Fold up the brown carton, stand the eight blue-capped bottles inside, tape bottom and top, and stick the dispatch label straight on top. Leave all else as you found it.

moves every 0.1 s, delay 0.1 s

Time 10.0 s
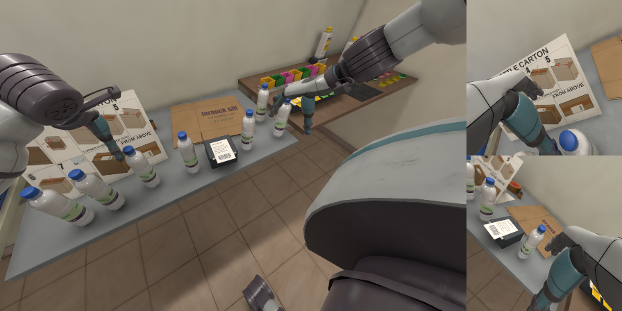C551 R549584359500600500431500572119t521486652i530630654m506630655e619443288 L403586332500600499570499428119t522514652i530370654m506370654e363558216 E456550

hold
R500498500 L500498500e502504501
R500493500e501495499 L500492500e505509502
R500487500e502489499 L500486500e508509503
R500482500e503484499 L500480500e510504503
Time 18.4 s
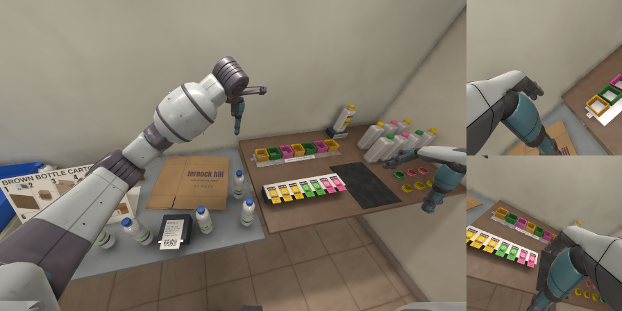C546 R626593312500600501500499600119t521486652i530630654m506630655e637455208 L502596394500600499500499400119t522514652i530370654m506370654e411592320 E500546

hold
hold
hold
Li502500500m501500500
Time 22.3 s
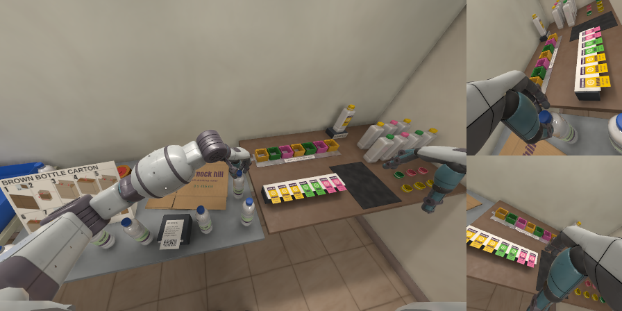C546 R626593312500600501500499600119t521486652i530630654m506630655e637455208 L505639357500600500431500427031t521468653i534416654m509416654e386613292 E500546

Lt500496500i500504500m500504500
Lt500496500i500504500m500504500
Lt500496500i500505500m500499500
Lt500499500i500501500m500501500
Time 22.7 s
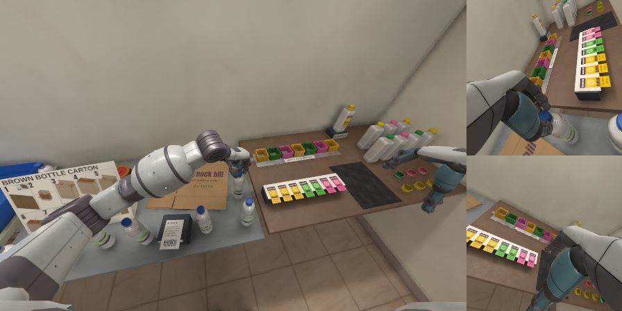C546 R626593312500600501500499600119t521486652i530630654m506630655e637455208 L505639357500600500431500427023t522464653i534421655m509420655e386613292 E500546

Lt501489497i499504498m500506498
Lt502481494i498509497m499511496
Lt502480493i498510497m499511496
Lt501480494i499510497m499511496
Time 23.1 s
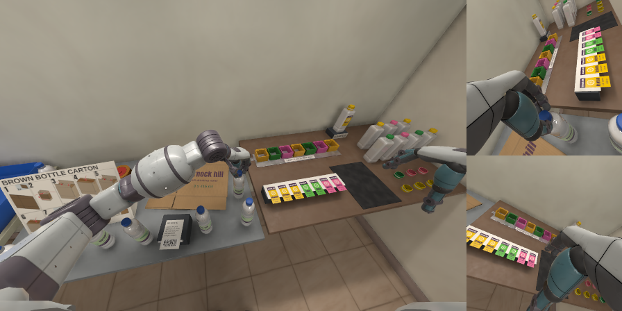C546 R626593312500600501500499600119t521486652i530630654m506630655e637455208 L505639357500600500431500427020t522461653i534422654m509420654e386613292 E500546

hold
Lt501481494
Li498510497
hold
hold
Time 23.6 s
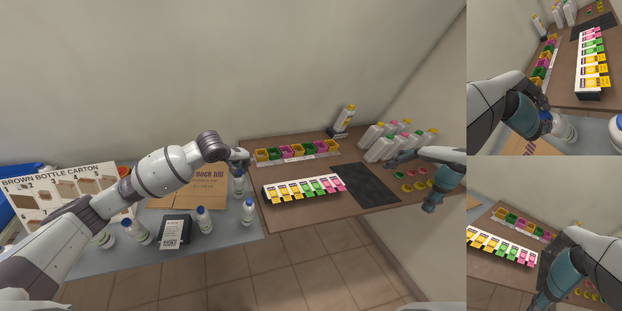C546 R626593312500600501500499600119t521486652i530630654m506630655e637455208 L505639357500600500431500427019t522461653i534423654m508421654e386613292 E500546

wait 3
Lt500490497i499505498m500505498
Lt499500500i500501500m500501500
Lt500501500i500499500m500499500
hold
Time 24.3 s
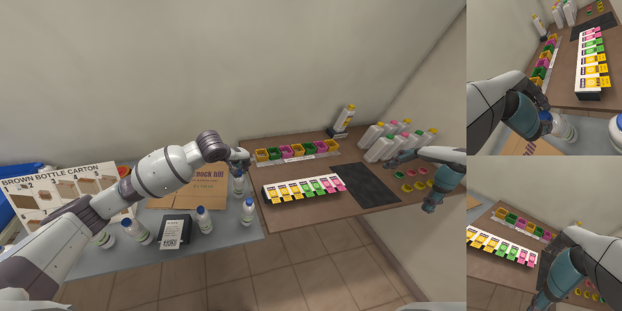C546 R626593312500600501500499600119t521486652i530630654m506630655e637455208 L505639357500600500431500427021t522463653i534422654m508420654e386613292 E500546

Lt500500499i500499500m500499500
Lt500501500i500499500m500499500
Lt500502500i500498500m500498500
Li500498500
Lm500498500
hold
Li499500499m500500499
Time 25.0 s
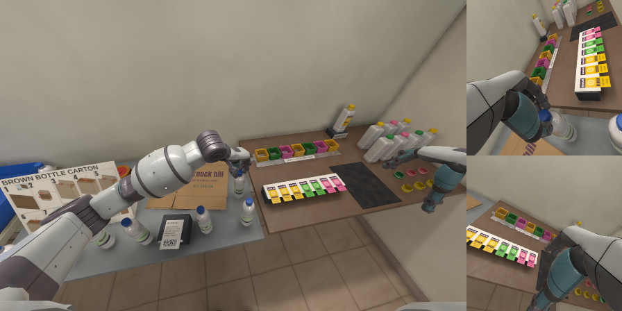C546 R626593312500600501500499600119t521486652i530630654m506630655e637455208 L505639357500600500431500427027t522465653i534418655m508416655e386613292 E500546

hold
L500499500
L500497500m500501500
Lt500498501i500497501m501499501
Lt500497501
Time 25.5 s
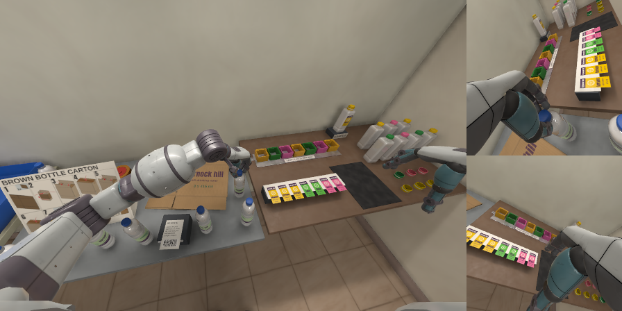C546 R626593312500600501500499600119t521486652i530630654m506630655e637455208 L506638357500600500431500427028t522465653i533417654m508416654e386613292 E500546

Lt500496500
Lt500494500
Lt500495500
Lt500495500
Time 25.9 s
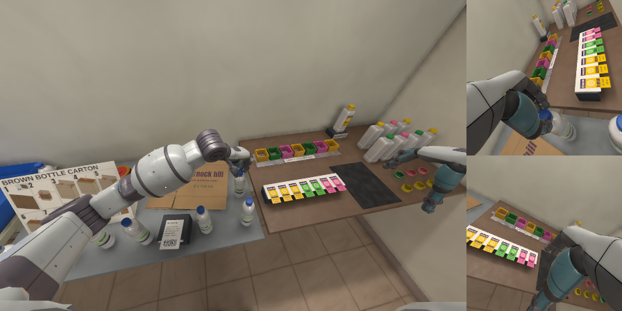C546 R626593312500600501500499600119t521486652i530630654m506630655e637455208 L506638357500600500431500427024t522459654i533415655m509414655e386613293 E500546

Lt500495500
Lt500492497i500505499m500506498
Lt501483493i499510497m499511496
Lt502475489i499515496m499515494
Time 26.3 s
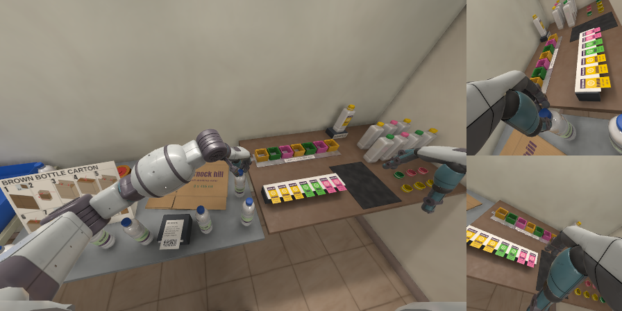C546 R626593312500600501500499600119t521486652i530630654m506630655e637455208 L506638357500600500431500427021t522456653i534415655m509414655e386613293 E500546

L500499500t502478492i499511497m499512496
Lt502482494i499509498m500511497
hold
hold
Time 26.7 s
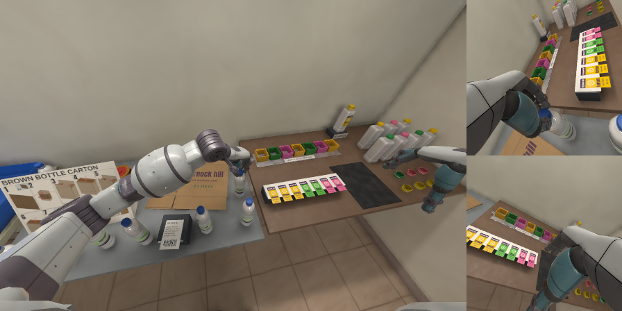C546 R626593312500600501500499600119t521486652i530630654m506630655e637455208 L506638357500600500431500427019t522455653i534417654m509415654e386613292 E500546

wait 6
L500498499
hold
hold
hold
Lt500491497i499504499m500505498
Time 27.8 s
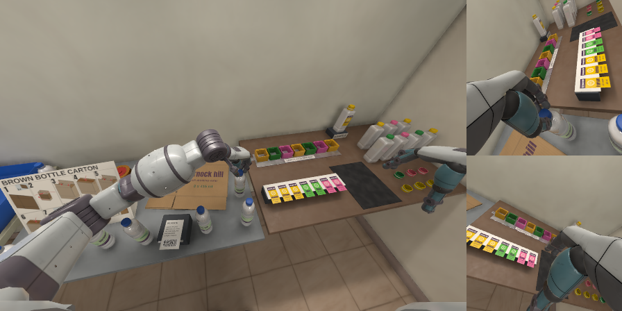C547 R626593312500600501500499600119t521486652i530630654m506630655e637455208 L506638357500600500431500427019t522456653i534417654m509416654e386613292 E500546

Lt499500500i500501500m500501500
Lt500501500i500499500m500499500
hold
Lt500500499i500499500m500499500
Lt500501500i500499500m500499500
Lt500502500i500498500m500498500
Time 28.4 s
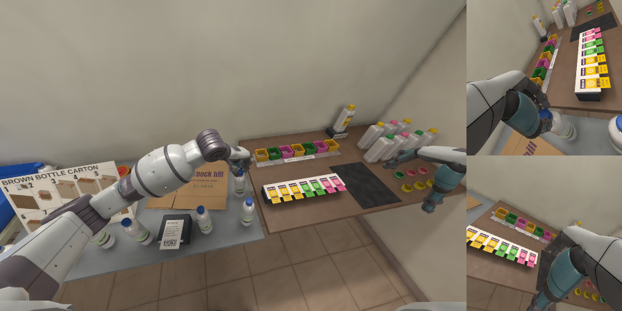C546 R626593312500600501500499600119t521486652i530630654m506630655e637455208 L506637357500600500431500427023t522458653i534415654m509413655e386613293 E500546

Li500498499m500498499
Li500498499
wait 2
Li500501501
L499499500m500501500
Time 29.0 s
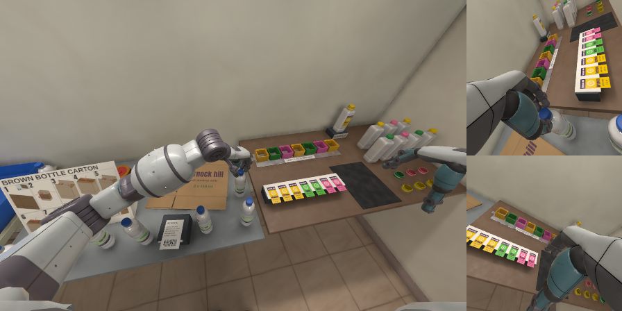C546 R626593312500600501500499600119t521486652i530630654m506630655e637455208 L506638357500600500431500427028t522460653i535412654m509410654e386613293 E500546

L499497500
L500497500t499499500i499501500m500499500
Lt499498500i499505500
hold
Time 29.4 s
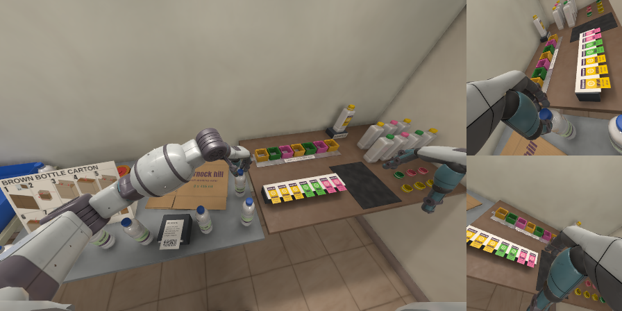C546 R626593312500600501500499600119t521486652i530630654m506630655e637455208 L505637357500600500431500427028t522460653i534412655m509410654e386612293 E500546

Lt500498500i500499500
Lt500498500
Lt500498500i500498500
Lt500498500
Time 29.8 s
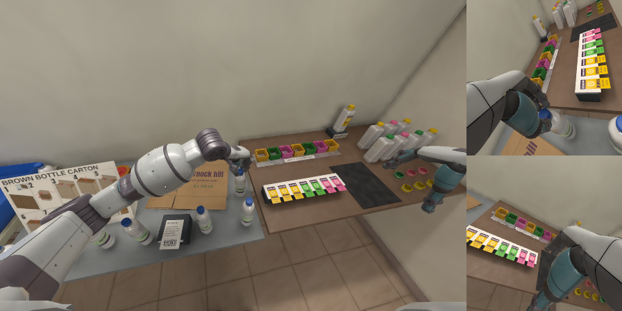C546 R626593312500600501500499600119t521486652i530630654m506630655e637455209 L506637357500600500431500427026t521457653i534413655m509409654e386612293 E500546

Lt500498500
Lt500498500
Lt500498500
Lt500498500
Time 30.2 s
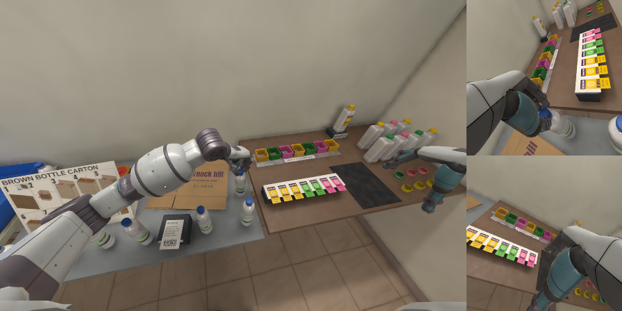C546 R626593312500600501500499600119t521486652i530630654m506630655e637455208 L506637357500600500431500427023t522454653i534413655m509409654e386612293 E500546

Lt500498500
Lt500498500
hold
Lt500498500
Lt500498499i499503500m500502500
Lt501487495i499509498m500508498
Lt502477490i498514496m499513496
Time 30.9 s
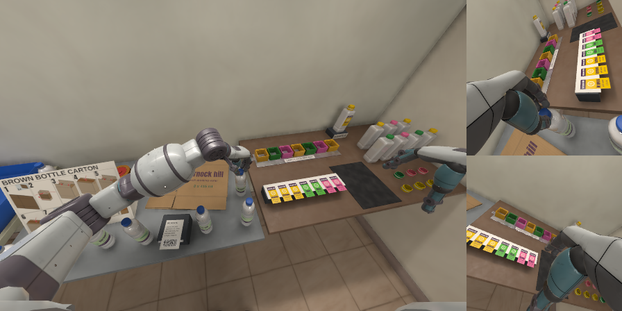C546 R626593312500600501500499600119t521486652i530630654m506630655e637455209 L506637357500600500431500427020t522451653i534413655m509409654e386612293 E500546

Lt503475489i498515496m499514496
Lt502479491i499512497m500511496
Lt502488495i499507499m500508498
Lt502486494i499507498m500508497
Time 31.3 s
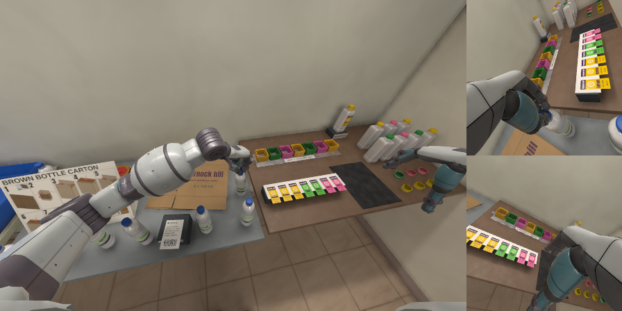C546 R626593312500600501500499600119t521486652i530630654m506630655e637455209 L506636357500600500431500427008t522444650i534420653m509413654e386612293 E500546

Lt502485494m500509497
hold
Lt503484493i499508498m500510497
Lt503483492
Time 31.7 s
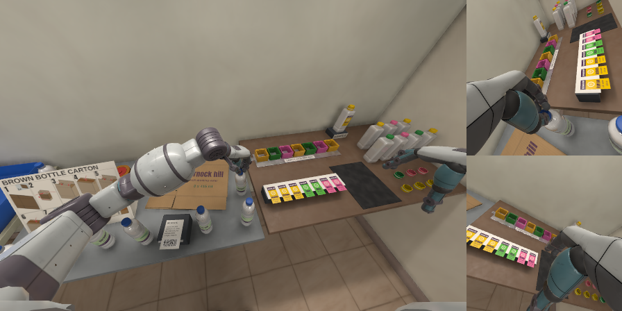C546 R626593312500600501500499600119t521486652i530630654m506630655e637455209 L506636357500600500431500427007t521444650i533420653m509413653e386612293 E500546

hold
Lt503481492i498509498m500511497
hold
L499501500t503480490i498509497m499512496
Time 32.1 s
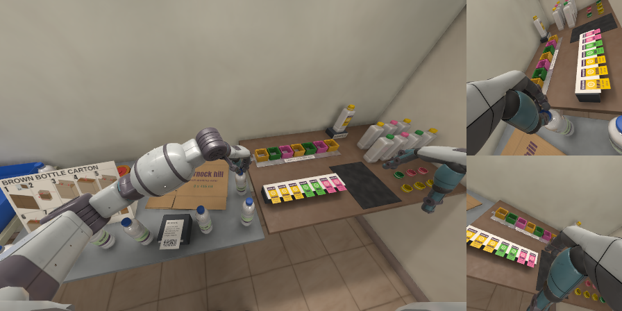C546 R626593312500600501500499600119t521486652i530630654m506630655e637455209 L506636357501600500431501427007t521444651i533421654m509413654e386612293 E500546

L499499500
L499494499
L497486498t504482492i499507498m500510497
L490480495500501500500t502493498i500503500m500505499
